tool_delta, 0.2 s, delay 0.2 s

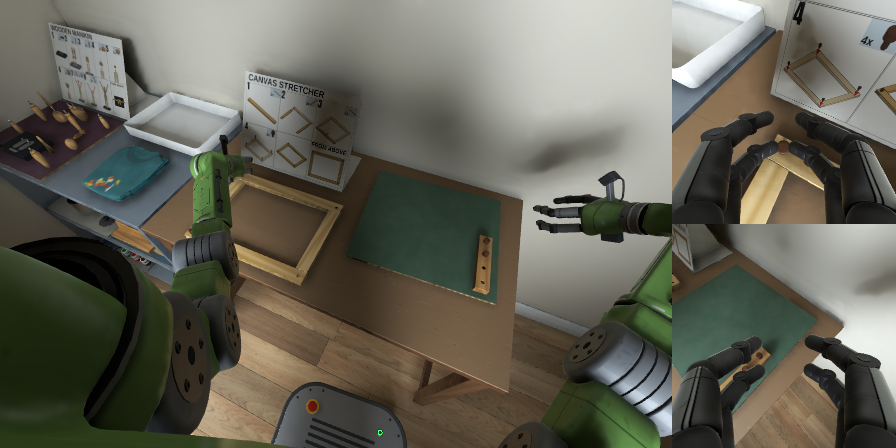R 518 535 425, -27 71 65, 92 0 38, 46, tips 18 -31 147, 18 31 146, -18 31 146, -18 -31 146. L -332 670 737, -3 65 76, 100 0 5, 22, tips 18 19 147, 18 -19 147, -18 -13 145, -18 13 145. Base. Head 18 54. Camera 730, 0 81 59, 100 0 0

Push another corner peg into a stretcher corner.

R500500500500500500499t500500500i500500500m500500500r500500500 L497500503500500500499t500500500i500500500m500515494r500485494 B500500500 E499500
